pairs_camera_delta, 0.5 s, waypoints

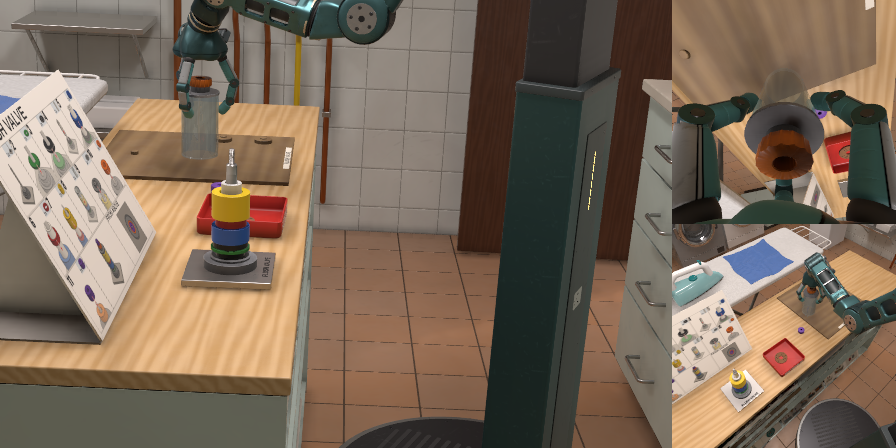R -255 -221 2099, -5 95 32, 61 28 -74, 64, tips 0 -39 152, 35 20 152, -35 20 152. Base. Camera 618, 4 -95 -32

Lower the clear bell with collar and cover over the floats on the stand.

position x=+39 y=-11 z=-187 rotation rx=+1.2 ry=-20.9 rz=-7.2 grip=-14 thumb thumb_x=+0 thumb_y=+11 thumb_z=-3 index index_x=-16 index_y=-9 index_z=-5 middle middle_x=+16 middle_y=-10 middle_z=-5 | base forward=+0 left=+0 turn_left=+0.0
